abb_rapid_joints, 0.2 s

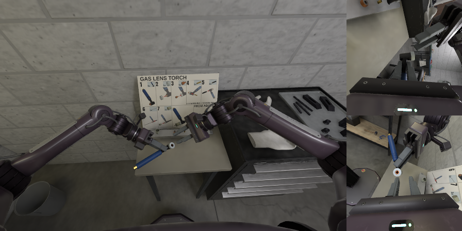R joints 51 50 -59 106 -62 14 -162, 444 -42 152, -5 76 -64, 88 34 33, 26. L joints 47 43 -59 93 -68 27 -79, 411 22 124, -29 -83 -48, -34 -38 86, 13. Torso joints 803. Base. Camera 134 -6 652, 66 -4 -75, -6 -100 0
T_ROB_R: MoveAbsJ [51.4,50.4,-58.8,105.6,-61.8,14.1,-162.3], vmax, fine, tool0;
T_ROB_R: g_MoveTo 25.7;
T_ROB_L: MoveAbsJ [46.7,42.9,-58.6,93.5,-68.2,27.4,-79.1], vmax, fine, tool0;
T_ROB_L: g_MoveTo 12.5;
Set_torso [803.2];
Set_base [0.0,0.0,0.0];

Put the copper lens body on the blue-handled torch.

T_ROB_R: MoveAbsJ [63.4,41.2,-67.8,95.7,-69.6,6.2,-153.1], vmax, fine, tool0;
T_ROB_R: g_MoveTo 24.9;
T_ROB_L: MoveAbsJ [43.1,44.7,-56.0,101.4,-65.5,18.5,-64.8], vmax, fine, tool0;
T_ROB_L: g_MoveTo 0.3;
Set_base [0.1,0.1,0.0];
